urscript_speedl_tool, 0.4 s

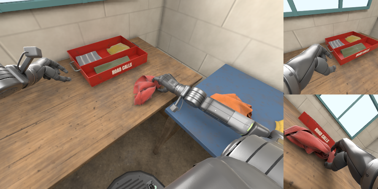R 108 465 464, -36 75 55, -59 -64 49, 29, tips 16 17 124, 15 77 125, 7 43 74, -10 40 66, -21 39 59. L -292 333 372, 41 81 43, 53 17 -83, 17, tips 15 -24 124, 15 -69 125, 6 -44 74, -10 -41 66, -22 -39 59. Base. Head -28 44. Camera 1299, 4 76 64, 100 -5 0

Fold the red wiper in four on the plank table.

speedl(in_tool([-0.007, -0.016, -0.006, 0.00, 0.00, 0.00]), a=5) # right
rq_move(166) # right
set_thumb([-0.003, 0.000, 0.000]) # right
set_index([0.000, 0.000, 0.000]) # right
set_middle([0.000, 0.000, 0.000]) # right
set_ring([0.000, 0.000, 0.000]) # right
set_little([0.000, 0.000, 0.000]) # right
speedl(in_tool([0.000, 0.000, 0.000, 0.00, 0.00, 0.00]), a=5) # left
rq_move(210) # left
set_thumb([0.000, 0.000, 0.000]) # left
set_index([0.000, 0.000, 0.000]) # left
set_middle([0.000, 0.000, 0.000]) # left
set_ring([0.000, 0.000, 0.000]) # left
set_little([0.000, 0.000, 0.000]) # left
set_base([0.000, 0.000, 0.000])
set_head([0.00, 0.00])
